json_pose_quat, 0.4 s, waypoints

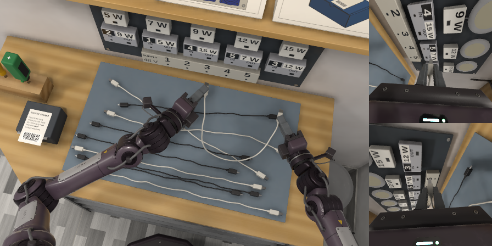R 610 -275 153, 86 46 -21, -12 -21 -97, 13. L 617 -26 238, 86 -46 -20, 11 -22 97, 13. Base. Camera 149 -69 1202, 35 7 -93, 21 -98 0
{"right": {"position": [0.610, -0.275, 0.153], "rotation": [0.518, -0.692, 0.353, -0.358], "gripper": 0.013}, "left": {"position": [0.617, -0.026, 0.238], "rotation": [0.517, 0.692, 0.351, 0.362], "gripper": 0.013}, "base": [0.000, 0.000, 0.000]}

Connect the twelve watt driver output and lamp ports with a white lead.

{"right": {"position": [0.613, -0.290, 0.172], "rotation": [0.615, -0.635, 0.332, -0.329], "gripper": 0.000}, "left": {"position": [0.622, -0.105, 0.271], "rotation": [0.613, 0.636, 0.329, 0.333], "gripper": 0.000}}
